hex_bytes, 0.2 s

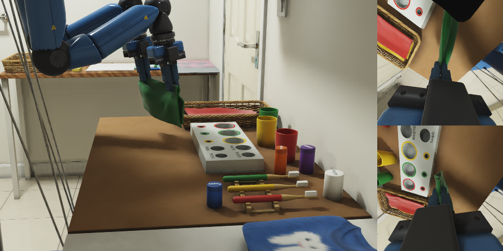R -46 260 1336, 18 98 0, -85 15 -50, 10. L -138 260 1491, 18 98 1, -85 16 -50, 7. Base. Camera 447, 0 27 96, 100 0 0

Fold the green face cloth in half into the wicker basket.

800800800800800800EF3800800800800800800EAD8D480B935
